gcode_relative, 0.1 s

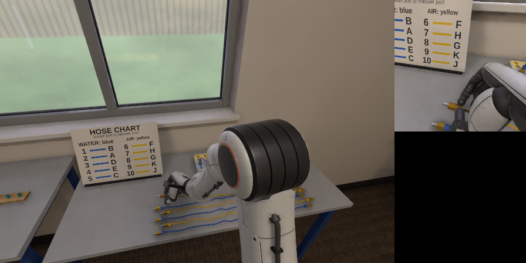R 580 191 53, 5 53 -85, 100 -10 -1, 0, tips 24 51 155, 26 78 158, 10 63 93, -14 60 83, -31 58 76. Base. Camera 29 140 774, 82 -15 -56, -18 -98 0

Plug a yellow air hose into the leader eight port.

G91 G1 X-0.1 Y16.4 Z-0.2 A0.0 B0.0 C0.0 S0.4
